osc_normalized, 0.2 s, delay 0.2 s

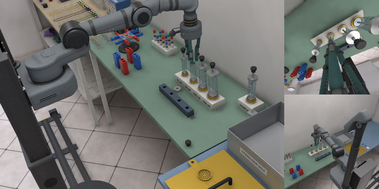R 742 -36 182, 2 2 -100, 24 -97 -1, 26. Base. Camera -45 -1207 1069, 31 74 -60, 87 -47 -13

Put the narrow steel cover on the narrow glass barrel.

[-0.066, 0.033, 0.146, 0.001, 0.001, 0.096, 0.24, 0.000, 0.000, 0.000]
